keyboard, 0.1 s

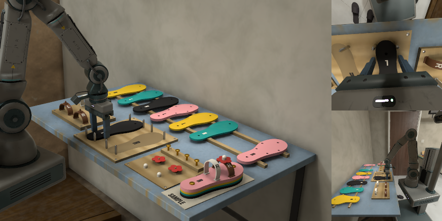R -217 693 1539, 3 100 3, -68 0 74, 66. Base. Camera 719, 1 37 93, 100 -3 0

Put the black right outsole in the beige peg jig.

> d8 r8 w14 z5
